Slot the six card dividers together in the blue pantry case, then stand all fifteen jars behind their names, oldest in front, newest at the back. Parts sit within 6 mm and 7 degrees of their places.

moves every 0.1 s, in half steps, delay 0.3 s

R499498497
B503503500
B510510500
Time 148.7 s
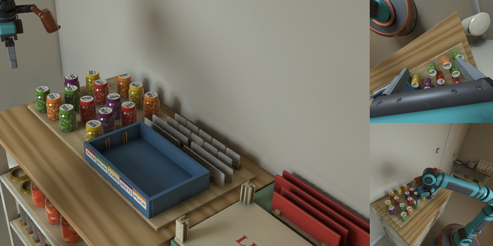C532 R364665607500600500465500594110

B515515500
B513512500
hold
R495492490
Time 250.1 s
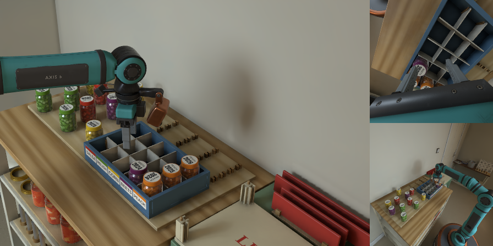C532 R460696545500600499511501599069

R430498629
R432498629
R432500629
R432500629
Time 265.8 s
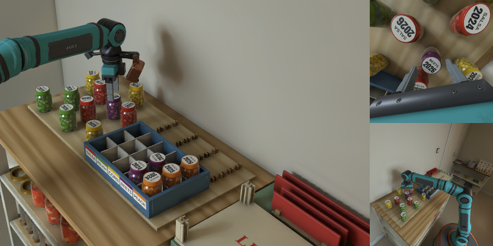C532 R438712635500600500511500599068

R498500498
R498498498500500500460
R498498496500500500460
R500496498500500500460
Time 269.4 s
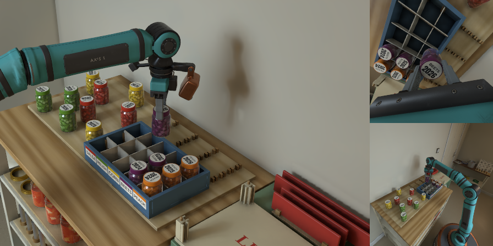C532 R484688565500600500511500599049

hold
hold
hold
hold
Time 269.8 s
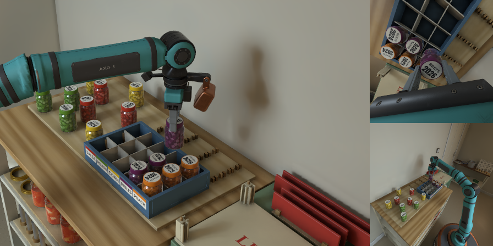C532 R493688551500600500511500599049

hold
hold
R496496500
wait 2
R498496500
R498496500
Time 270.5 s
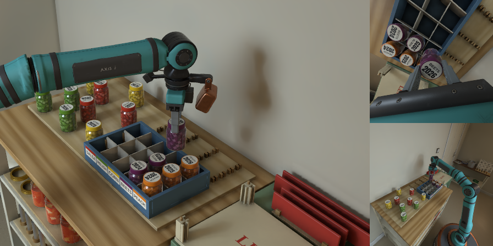C532 R494688549500600500511500599049

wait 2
R498516500
R498536500
R498562498
R498578498
R498584498
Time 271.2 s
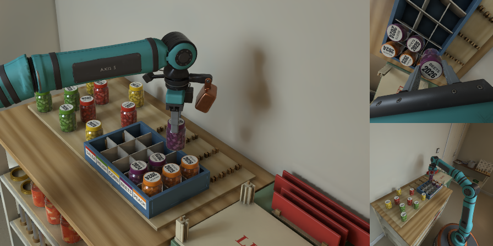C532 R494689550500600500511500599049

R498580500
R498566500
R498552498
R496538498
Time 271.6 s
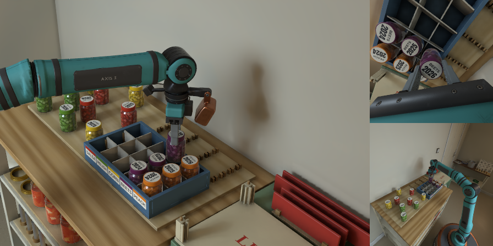C532 R494701550500600500511500599049

R498526498500500498519
hold
hold
hold
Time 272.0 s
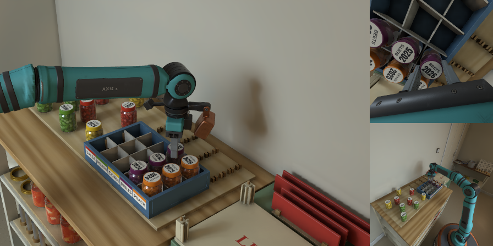C532 R494711550500600500511500599049

hold
hold
R498476500
R496452502
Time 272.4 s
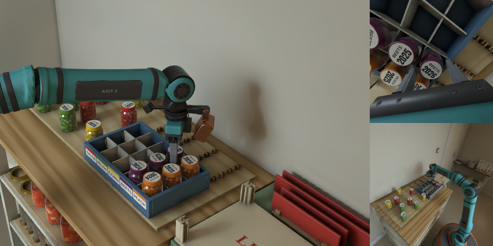C532 R493713550501600500511500599068

R491418511
R481400526
R464408554
R447430583
R434456604
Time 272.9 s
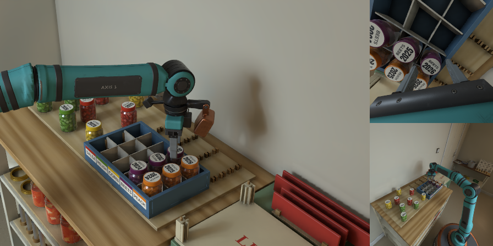C532 R493707550500600500511500599068

R429474615
R425488617
R425494619
R423496620
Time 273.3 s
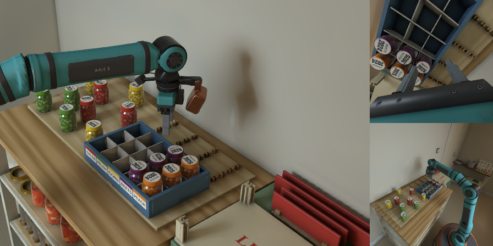C532 R486695562501600500511500599068

R423496619
R425498617
R425498617
R425498617
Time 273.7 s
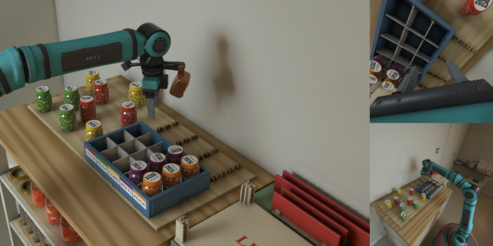C532 R474693581501600499511501599068

R425498617
R425498617
R425498617
R425496617
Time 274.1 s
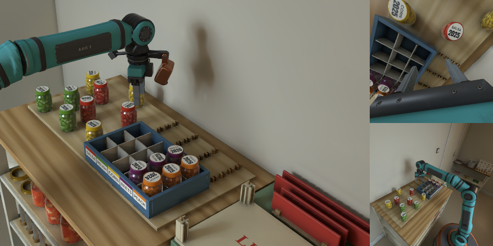C532 R462693601501600499511501599068

R425496617
R425498617502500502500
R425496617
R425498617
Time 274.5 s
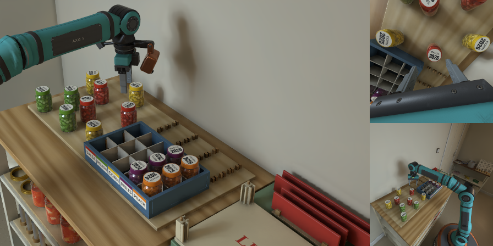C532 R450693620501600499511501599068

R425498617
R425500617
R425504617
R427514617
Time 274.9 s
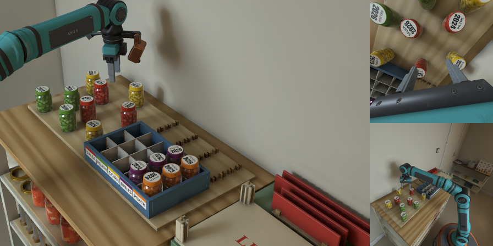C532 R438693640501600500511500599068

R427524615
R428538611
R431548605
R443550585
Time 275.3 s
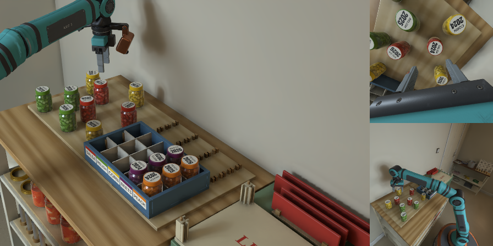C532 R426694659501600500511500599068

R459546563
R474528537
hold
R494502505
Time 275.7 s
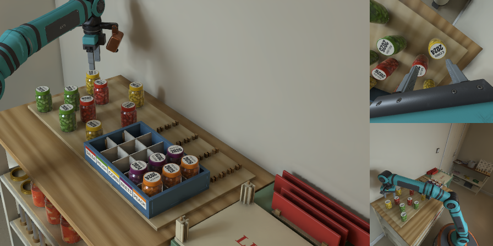C532 R416702677500600500511500599068

hold
hold
hold
hold
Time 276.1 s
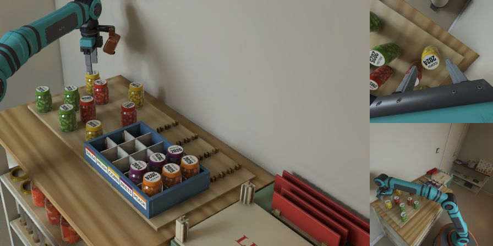C532 R413706682500600500511500599068

R500496496
hold
R499496494
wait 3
R500512498
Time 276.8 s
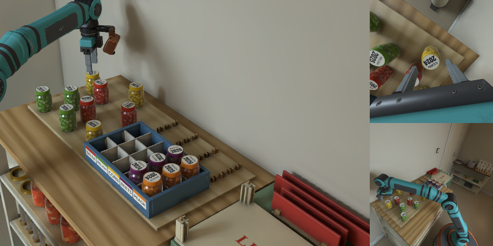C532 R413706682500600500511500599068

R498526496
R498542496
R498546496
R498540496
R500528498
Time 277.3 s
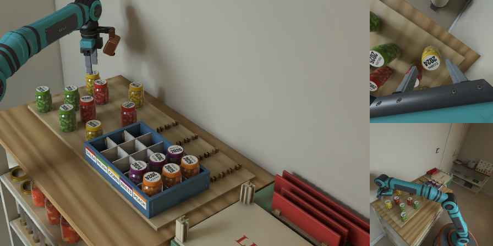C532 R413708682500600500511500599068

R500514498
R500504498
hold
R498498498500500500460
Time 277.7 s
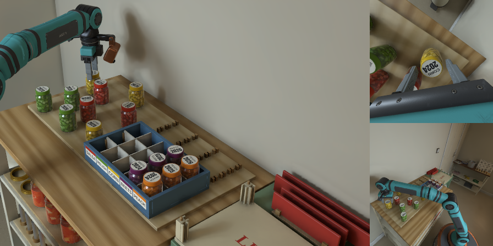C532 R412715681500600500511500599068

R498496498500500500460
R500496498500500500460
R500496498500500500490
R500496496500500500490
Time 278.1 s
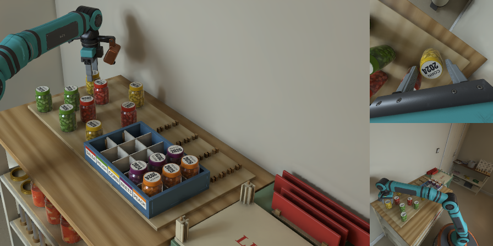C532 R413716681500600500511500599057

R500496496500500500490
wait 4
R498474498
R498446498
R500406496
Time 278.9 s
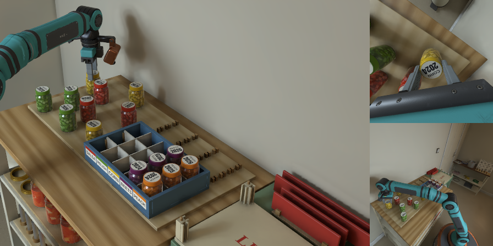C532 R413716681500600500511500599049

R501378488
R510370465
R519382435
R529414402
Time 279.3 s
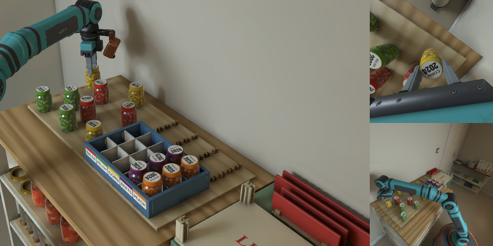C532 R413710682500600500511500599049

R537446379
R541472366
R542486360
R542492358
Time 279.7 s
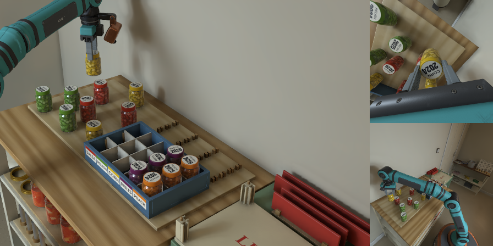C532 R416690671500600500511500599049

R542494356
R544494356
R544496356
R544496358
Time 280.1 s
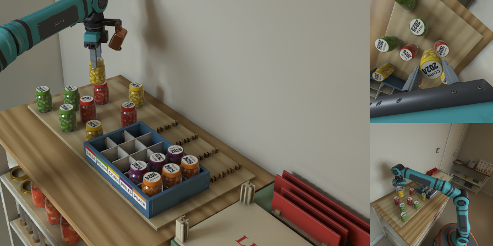C532 R423688649500600500511500599049

R544496358
R544494356
R544494356
R544494356
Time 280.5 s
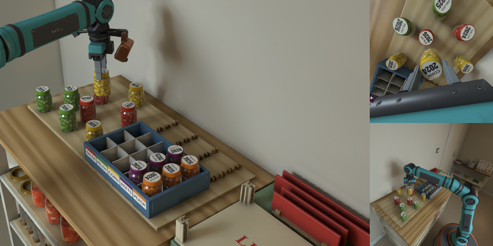C532 R431688626500600500511500599049

R542496358
R542496358
R542494358
R544494356
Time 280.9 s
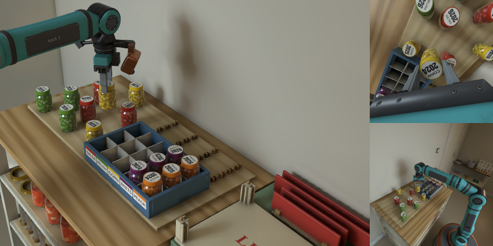C532 R437688606500600500511500599049

R544494356
R544496356
R544496358
R546496358
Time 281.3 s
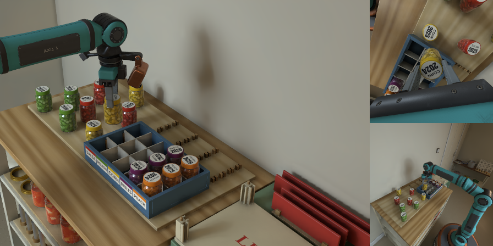C532 R445688580500600500511500599049

R545494362
R537494379
R529496404
R517496442
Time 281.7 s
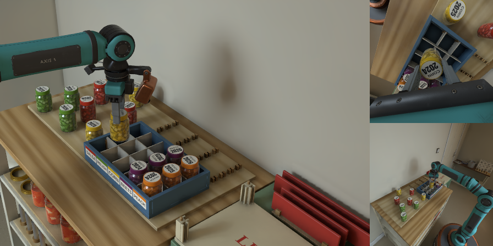C532 R453688557500600500511500599049

R509496471
hold
hold
hold
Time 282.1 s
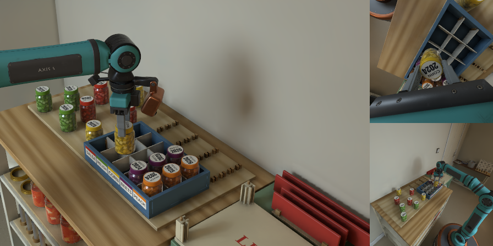C532 R457688543500600500511500599049

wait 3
R498496500
hold
hold
R498516500
R498538500
R498564500
R498578498
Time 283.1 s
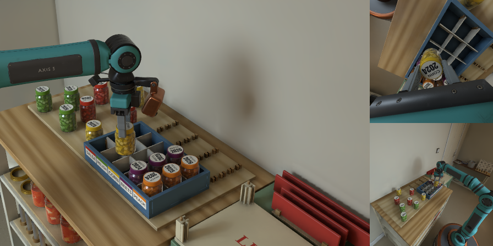C532 R458688542500600500511500599049

R498582498
R498580498
R496568498
R496554498
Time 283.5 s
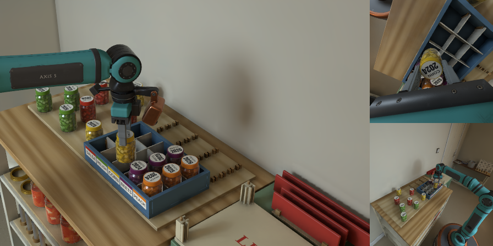C532 R458697542500600500511500599049

R498538498
R498526498500500500519
hold
R498506500
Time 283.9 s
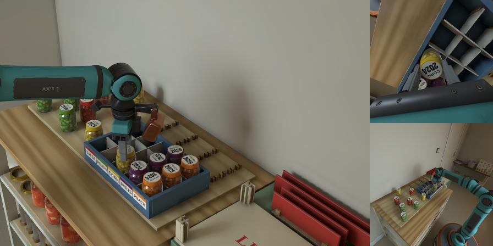C532 R458708542500600500511500599049

hold
hold
hold
hold
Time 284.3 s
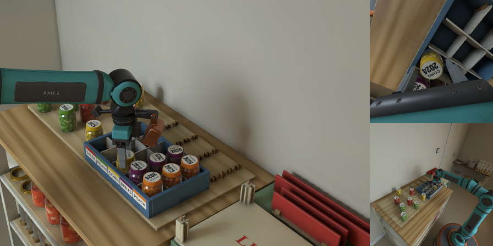C532 R457713542500600500511500599068

R498476498
R498452500
R494420505
R488400515502502498500
R472406539500504500500
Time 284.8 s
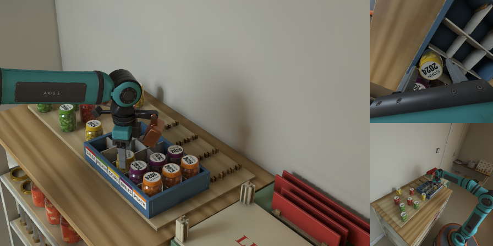C532 R457713542500600500511500599068

R453424566500508500500
R441454590500510500500
R433476602500510500500
R429490606500510500500
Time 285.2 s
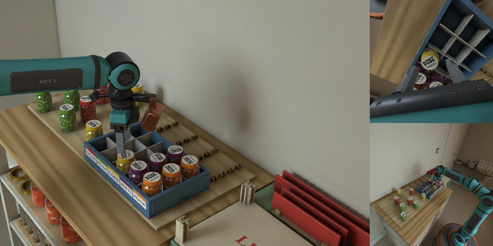C532 R456699545500600500512500599068

R427498607500510500500
R428510606502512500500
R429522606502512502500
R433538600502510502500
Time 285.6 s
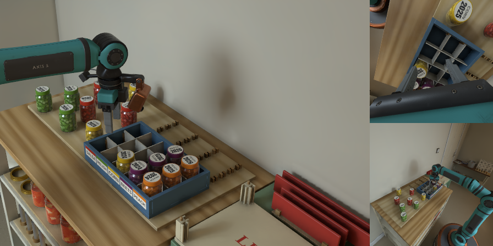C532 R446693560501600499518500598068

R438552594502510501500
R449556576
R461552556
R477534531
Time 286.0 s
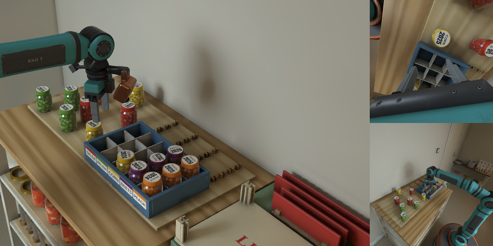C532 R435696577500600500524500597068

hold
R495506504500500500500
R498500499
hold
